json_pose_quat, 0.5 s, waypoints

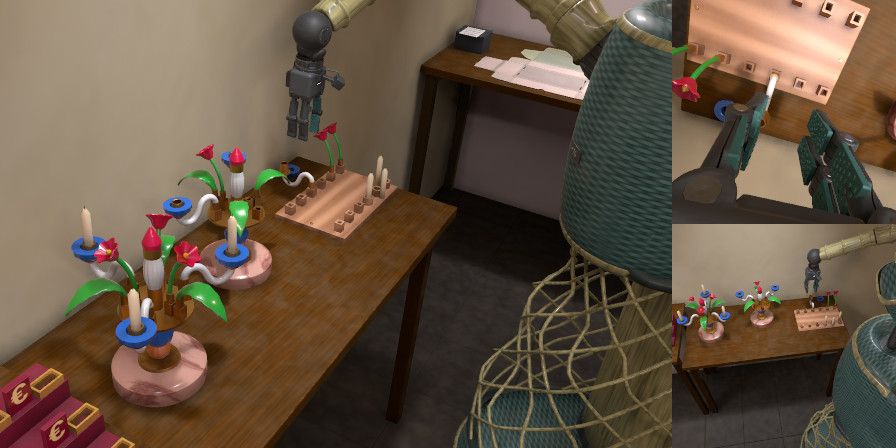R 745 -271 192, 2 -1 -100, 45 90 0, 44. Base. Camera 726 1263 885, -4 -85 -53, -100 0 8
{"arm": {"position": [0.745, -0.271, 0.192], "rotation": [0.013, 0.229, 0.973, -0.002], "gripper": 0.044}, "base": [0.000, 0.000, 0.000]}

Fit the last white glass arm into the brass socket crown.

{"arm": {"position": [0.735, -0.296, 0.139], "rotation": [-0.020, 0.236, 0.971, 0.007]}}
